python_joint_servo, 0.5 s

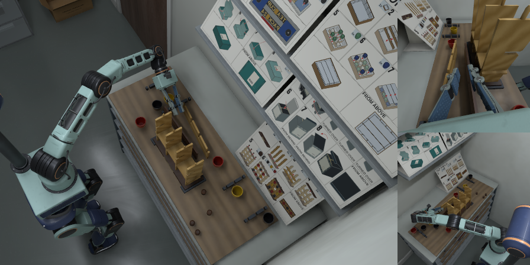R joints -30 66 -16 52 -37 92 -74, 630 20 156, -6 -85 -52, -97 -7 23, 24. Torso joints 373. Base. Camera 151 -699 1744, 28 32 -90, 84 -54 7
arm.servo_j([-0.515, 1.150, -0.283, 0.899, -0.644, 1.604, -1.294])
arm.gripper.move(0.024)
torso.move(0.373)
base.move(0.000, 0.000, 0.000)

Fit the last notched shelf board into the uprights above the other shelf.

arm.servo_j([-0.328, 1.238, -0.252, 0.614, -0.508, 1.619, -1.211])
